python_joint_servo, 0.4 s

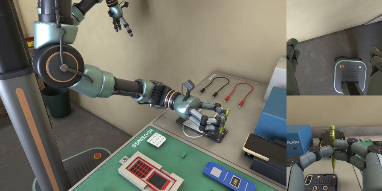R joints -21 10 87 93 74 24, 330 -524 79, 29 -96 -1, -96 -29 2, 0, tips 0 -10 130, 12 6 131, -12 6 131. L joints -4 2 129 1 -103 91, 440 242 161, 37 0 -93, 0 -100 0, 126, tips 0 75 145, 12 -74 147, -12 -74 147. Torso joints 794. Base. Camera -75 -741 398, 47 72 -51, 84 -55 0
right.servo_j([-0.364, 0.170, 1.511, 1.621, 1.288, 0.419])
right.gripper.move(0.000)
right.move_thumb(0.000, -0.010, 0.130)
right.move_index(0.012, 0.006, 0.131)
right.move_middle(-0.012, 0.006, 0.131)
left.servo_j([-0.073, 0.027, 2.257, 0.022, -1.802, 1.587])
left.gripper.move(0.126)
left.move_thumb(0.000, 0.075, 0.145)
left.move_index(0.012, -0.074, 0.147)
left.move_middle(-0.012, -0.074, 0.147)
torso.move(0.794)
base.move(0.000, 0.000, 0.000)

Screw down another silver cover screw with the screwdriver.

right.servo_j([-0.210, 0.131, 1.399, 1.682, 1.500, 0.361])
right.move_thumb(0.000, 0.006, 0.122)
right.move_index(0.012, -0.011, 0.118)
right.move_middle(-0.012, -0.012, 0.114)
left.servo_j([-0.074, 0.026, 2.259, 0.021, -1.803, 1.586])
